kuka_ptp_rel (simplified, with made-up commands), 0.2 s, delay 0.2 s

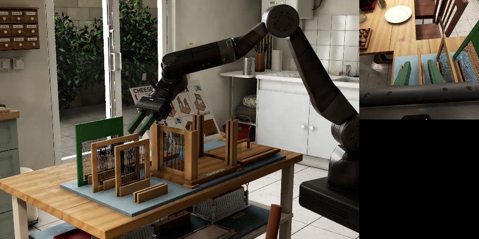R joints -61 42 62 48 48 110, 329 650 205, -22 73 -64, 96 29 0, 35. Torso joints 461. Base. Camera -988 1237 535, 85 -48 -20, -49 -87 0

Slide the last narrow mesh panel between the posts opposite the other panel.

PTP_REL {A1 -0.85, A2 1.61, A3 -1.11, A4 0.02, A5 -0.94, A6 0.27}
